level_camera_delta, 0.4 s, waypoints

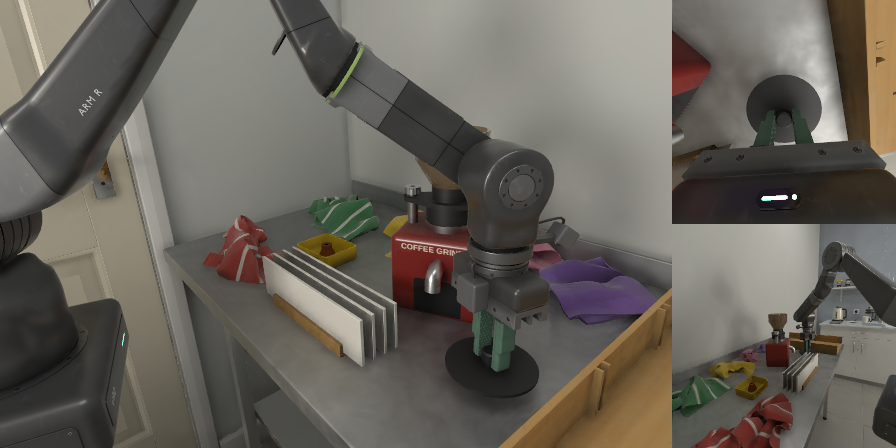R 172 347 436, 0 100 0, 36 0 -93, 23. Base. Camera 396, -2 35 94, 100 7 0

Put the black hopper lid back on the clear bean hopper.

R500339501500500500495 B500500500
